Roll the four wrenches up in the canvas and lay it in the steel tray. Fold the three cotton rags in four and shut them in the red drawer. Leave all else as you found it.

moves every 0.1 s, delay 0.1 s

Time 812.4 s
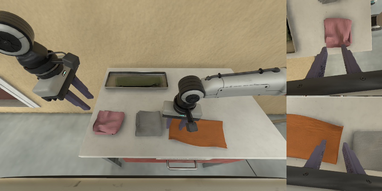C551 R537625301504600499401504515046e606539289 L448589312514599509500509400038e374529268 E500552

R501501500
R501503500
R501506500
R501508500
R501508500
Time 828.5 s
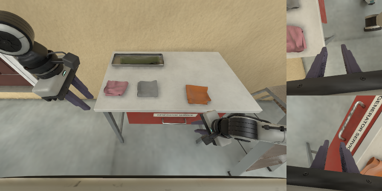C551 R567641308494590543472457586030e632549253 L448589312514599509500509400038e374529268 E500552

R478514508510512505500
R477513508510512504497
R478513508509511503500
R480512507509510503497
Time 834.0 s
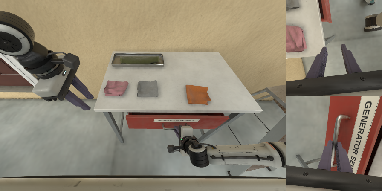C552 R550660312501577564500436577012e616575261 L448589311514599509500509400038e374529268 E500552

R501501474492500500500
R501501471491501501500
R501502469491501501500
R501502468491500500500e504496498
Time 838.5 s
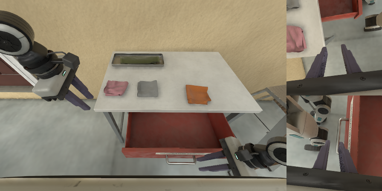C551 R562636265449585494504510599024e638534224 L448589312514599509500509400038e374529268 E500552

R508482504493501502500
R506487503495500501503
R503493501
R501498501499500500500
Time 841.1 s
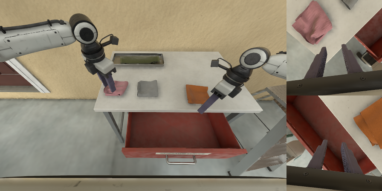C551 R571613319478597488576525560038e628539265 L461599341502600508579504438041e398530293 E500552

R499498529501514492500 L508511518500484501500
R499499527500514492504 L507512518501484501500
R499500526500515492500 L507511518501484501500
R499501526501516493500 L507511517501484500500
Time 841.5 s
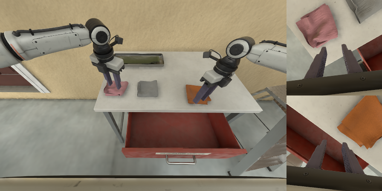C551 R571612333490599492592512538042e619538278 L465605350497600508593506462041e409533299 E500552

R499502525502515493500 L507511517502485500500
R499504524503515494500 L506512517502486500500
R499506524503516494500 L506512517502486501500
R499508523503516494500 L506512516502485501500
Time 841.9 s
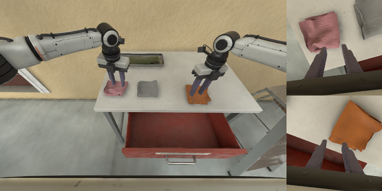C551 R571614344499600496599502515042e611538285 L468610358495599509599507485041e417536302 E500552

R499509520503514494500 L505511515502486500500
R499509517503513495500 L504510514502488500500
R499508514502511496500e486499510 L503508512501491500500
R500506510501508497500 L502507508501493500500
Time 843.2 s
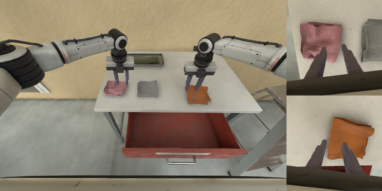C551 R570619354509600500599491489042e603539291 L470616366492599510599507510041e426540304 E500552

hold
R500501501 L501502501499502501500
R500502501 L501504503498505501500
R501504501499501499500 L501507504497508502500
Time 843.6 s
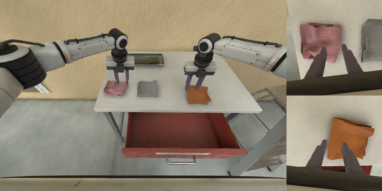C551 R570619355509600500599492489042e603539291 L471617367491599509599508506041e428540304 E500552

R501506501 L501508504497510502500
R501508501500500498500 L502510504496511503500
R501508501500500498500 L501511504496511503500
R501509501499501499500 L501511502496511503500
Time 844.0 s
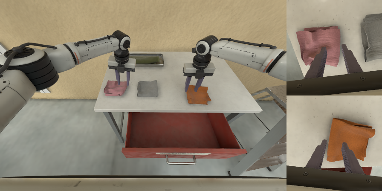C551 R571622355511599499599489488042e601540292 L471621368489599505599512492041e434542305 E500552

R501510500 L500512501497510502500
R500511500 L500513500
R500511500 L499513500500501501500
R500511500 L500512501
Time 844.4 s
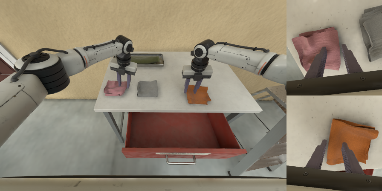C551 R571627355511599498599489487042e600543293 L471627368486599503597514480041e440546304 E500552

R500511500 L501511501500500500500
R500509500 L500509500
R500507500 L499507500
R500504500
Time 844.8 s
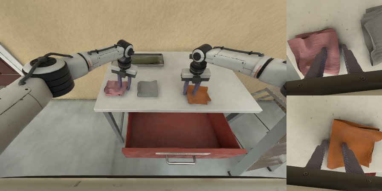C551 R571630355511599498599489487042e599545293 L471630369487599503597514480041e442548304 E500552

R500503500500500499500
hold
hold
hold
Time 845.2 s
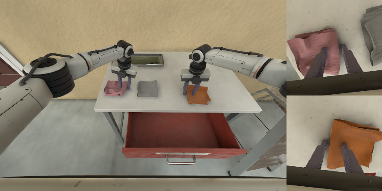C551 R571630356512599499598488487042e599545293 L471630369487599503597513480041e442548304 E500552

R501503500500500500497 L499503500500500500497
R501503500500500499493 L499503500500500500493
R502503500 L498503501
R503503500500500498496 L497503501500500501489
R504503499 L496503501
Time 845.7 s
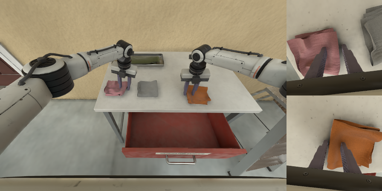C551 R571630356512599499598488487031e599545293 L471630369487599503597513480033e442548304 E500552

R505503499499501498495 L496502501500500501494
R506503499 L495502501
R506502499500500499494 L496501501500500501496
L495501501
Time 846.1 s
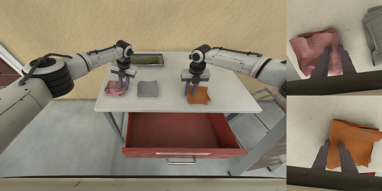C551 R572630355513599498598487487022e599545293 L470630369487599503597514480022e441548304 E500552

R505502499500500499496 L497501500500500500496e497495501
L497501500e497496501
R504501500500500499497 L497500501500500500497
R504501500
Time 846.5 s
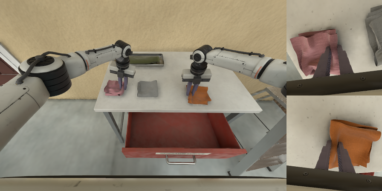C551 R573631355513599499598487487016e600545293 L469631369487599503597514480016e440547304 E500552

R503501500
hold
hold
hold
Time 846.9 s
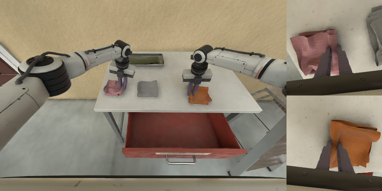C551 R574631355514599499598486487016e600545293 L468630369487599503597514480016e440547304 E500552

R503500499500500500492 L497499501500500500492
R505499499500500500492 L495499501500500500492
R503499500500500500492 L496499501500500500492
R500500500500500500494
R500500500500500500494
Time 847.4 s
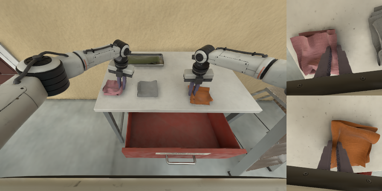C551 R575630355514599499598486487013e601545292 L467630370487599503597514480013e439547304 E500552

R500500500500500500494 L500500500500500500494
L500501500500500500494
L500501500500500500494
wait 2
R500496500500500499500 L499496500500500501500
R501490500500500498500 L498491500500500502500
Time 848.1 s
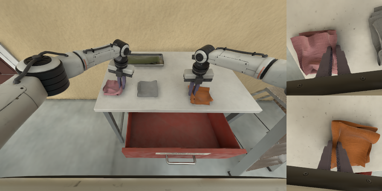C551 R575630355514599499598486487012e601544292 L467629369486599503597514480011e439546304 E500552

R502485500500500498500 L497486500500500503500
R504481500501500497500 L496482500500500503500
R505478499501500496500e502486501 L495478499500500504500
R504477498500500496500 L496477499501499504500
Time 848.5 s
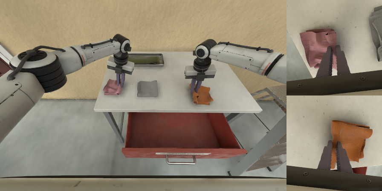C551 R576622354519598500597481487012e602540292 L465622369481598503596519480010e438542305 E500552

R505475497500499497500 L497476498
R506474496 L497475496500499502500
R506473495499499499500 L496473494500498501500
R507473494499499499500 L497474492500498501500
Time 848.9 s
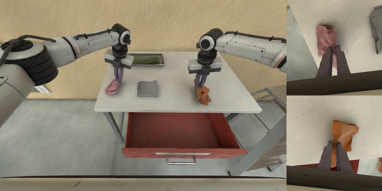C551 R579610353522598500597478488012e604535290 L464611368478597504596522482010e434536305 E500552

R507475493500499499500 L496476491500498501500
R508479492500499499500 L497478490500498501500e490485499
R508484492499499499500 L498483489500498501500e491487499
R508490491499499499500 L499489488e490492498
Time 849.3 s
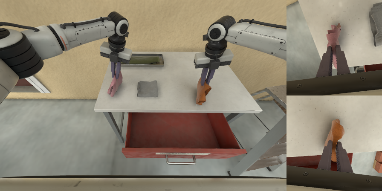C551 R582601349523597500597477490012e608531288 L462601364476597504596524485010e429531304 E500552

R508495489 L500495487499498500500e491495498
R508497487499499500500e511495491 L503496486499498499500e490498497
R508499485 L505497483499498499500e489499497
R508499484500499501500 L507498480499498499500e491498498
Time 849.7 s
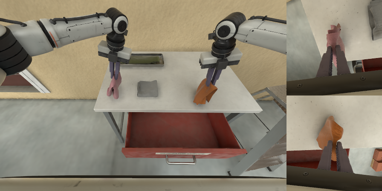C551 R586599344524597500597477491012e613529283 L464599357477597503596523487010e424529303 E500552

R509499482 L509498479499498498500e491498498
R509499481499499501500 L512497478
R508499479 L513498476500498499500
R508499479499499500500 L514499476500498499500
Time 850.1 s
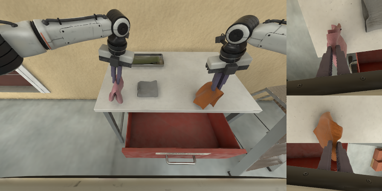C551 R589599335522597500597478493012e620529276 L468598347479598502597521490010e421528303 E500552

R509499479 L514499475499498498500
R509500479500499501500 L514499475
R508500480 L514499476499498499500
R508500481499499501500 L514499476499498498500
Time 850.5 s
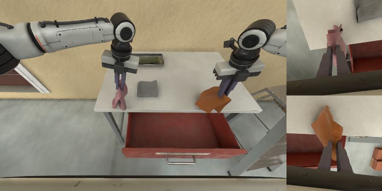C551 R593599326522598500598479494012e626530268 L474598337481598501598519492010e420529302 E500552

R508500482 L512500477e500499500
R508500483499499501500 L511501479499499499500e501497500
R508501484 L512502479499498499500
R508503485 L511503480500498499500
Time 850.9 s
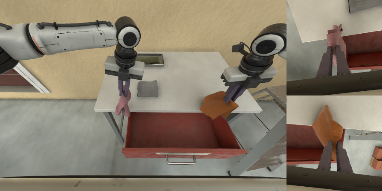C551 R596599319520598500598480496012e630531261 L480598327483598500598517495010e420528302 E500552

R508505486500499501500 L510505480500499499500
R508506486 L510507480500499499500
R508508486 L511508481500499499500
R508509487499499501500 L511510481500499499500
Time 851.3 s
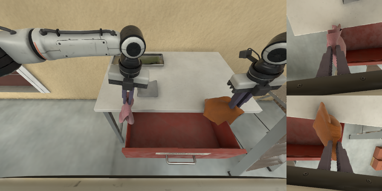C551 R600602312519598500598481497012e633532254 L484601318484599500599516496010e421530303 E500552

R508510488 L510511481500499499500
R507510488 L510512481500499499500
R507510488500499500500 L510512482500499499500
R507510489500499501500 L509511484500499499500
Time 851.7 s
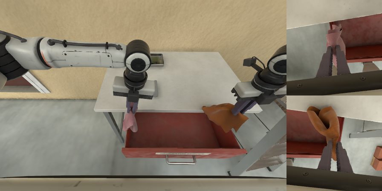C551 R603605308518598500598482498012e635533249 L488605311485599500599515498010e423532303 E500552

R505508492 L507509487
R504506494 L505507491499499499500
L503503496
L501501499
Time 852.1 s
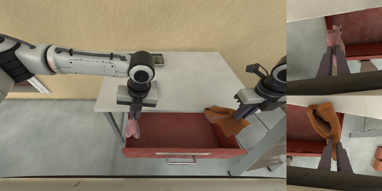C551 R605609304517598500598483499012e636534244 L491609306486599500599514499010e425535304 E500552

hold
hold
hold
hold
